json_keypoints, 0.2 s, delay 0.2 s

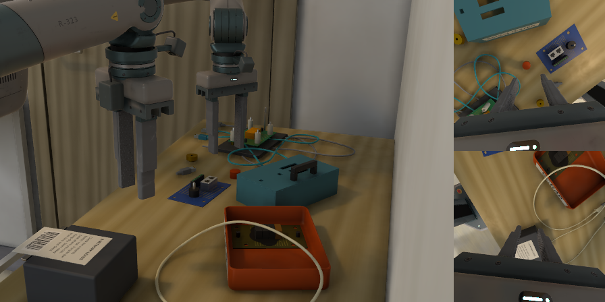R 561 -187 142, -1 0 -100, 89 -46 -1, 42. L 547 231 68, 0 0 -100, -57 -82 0, 58. Base. Camera 944 -843 466, -32 88 -34, 94 35 2
{"right": {"points": [561.4, -186.4, 262.2, 533.3, -172.3, 142.4, 587.9, -200.7, 142.1]}, "left": {"points": [547.3, 231.0, 188.2, 525.3, 199.5, 68.1, 569.5, 263.3, 68.3]}, "base": [0.0, 0.0, 0.000]}

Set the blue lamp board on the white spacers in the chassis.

{"right": {"points": [561.8, -187.3, 262.0, 533.7, -173.1, 142.2, 588.3, -201.5, 141.8]}, "left": {"points": [535.1, 136.8, 168.4, 504.8, 112.5, 48.4, 565.7, 160.7, 48.4]}, "base": [0.1, 0.0, 0.000]}
